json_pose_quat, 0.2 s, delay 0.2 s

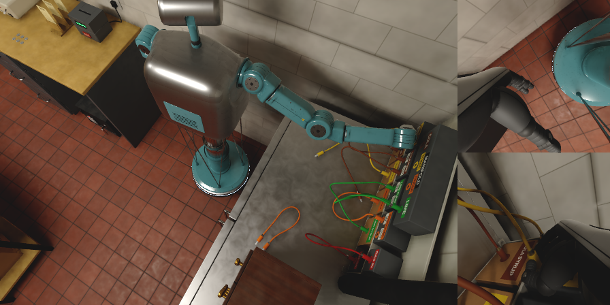R 118 -872 1216, -2 -42 -91, 100 -6 0, 3, tips 18 34 105, 18 59 107, 7 46 62. L 93 231 657, -75 -4 -66, -65 -16 75, 96, tips 15 12 123, 21 -106 124, 4 -106 125. Base. Camera -600 -467 2282, 33 21 -92, 43 -90 -5
{"right": {"position": [0.118, -0.872, 1.216], "rotation": [0.148, 0.711, 0.671, -0.154], "gripper": 0.003, "thumb": [0.018, 0.034, 0.105], "index": [0.018, 0.059, 0.107], "middle": [0.007, 0.046, 0.062]}, "left": {"position": [0.093, 0.231, 0.657], "rotation": [0.282, 0.698, -0.585, -0.302], "gripper": 0.096, "thumb": [0.015, 0.012, 0.123], "index": [0.021, -0.106, 0.124], "middle": [0.004, -0.106, 0.125]}, "base": [0.000, 0.000, 0.000]}

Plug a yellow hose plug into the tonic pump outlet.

{"right": {"position": [0.117, -0.878, 1.215], "rotation": [0.148, 0.711, 0.670, -0.154], "gripper": 0.000, "thumb": [0.020, 0.056, 0.092], "index": [0.023, 0.037, 0.093], "middle": [0.007, 0.045, 0.063]}, "left": {"position": [0.093, 0.230, 0.657]}}
